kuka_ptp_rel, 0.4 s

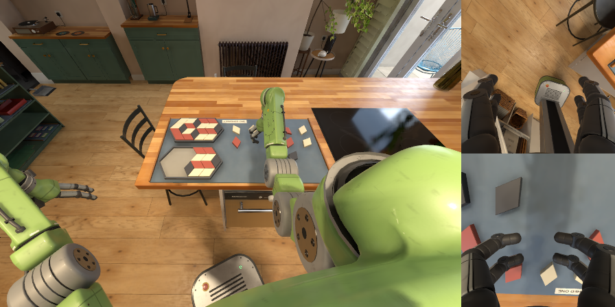R joints 25 27 26 60 122 146 26, 559 -424 61, 0 0 -100, 34 94 0, 47, tips 19 -32 131, 18 31 131, -18 31 130, -18 -31 131. L joints 23 0 83 33 67 -156 151, 508 381 154, 0 0 -100, 29 -96 0, 126, tips 18 74 147, 18 -74 147, -18 -74 147, -18 74 147. Torso joints 801. Base. Head -25 53. Camera 102 -31 710, 55 -25 -80, -42 -91 0

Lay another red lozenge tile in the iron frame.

R: PTP_REL {A1 9.24, A2 7.40, A3 -7.24, A4 -3.37, A5 4.72, A6 -6.07, A7 10.43}
